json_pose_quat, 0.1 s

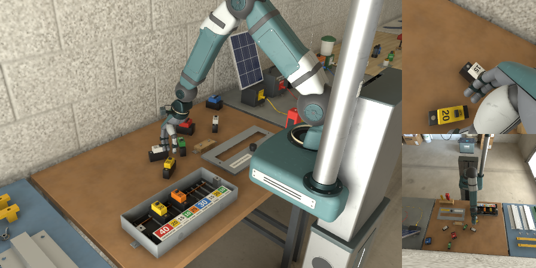R 520 136 902, -31 26 -92, 90 -23 -37, 56, tips 15 11 124, 21 82 125, 4 82 125. Base. Camera -295 839 1588, 59 -63 -50, -72 -69 2
{"arm": {"position": [0.520, 0.136, 0.902], "rotation": [0.199, -0.782, -0.589, 0.047], "gripper": 0.056, "thumb": [0.015, 0.011, 0.124], "index": [0.021, 0.082, 0.125], "middle": [0.004, 0.082, 0.125]}, "base": [0.000, 0.000, 0.000]}

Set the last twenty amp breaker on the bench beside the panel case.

{"arm": {"position": [0.523, 0.130, 0.904], "rotation": [0.269, -0.863, -0.424, 0.060], "middle": [0.005, 0.082, 0.125]}}
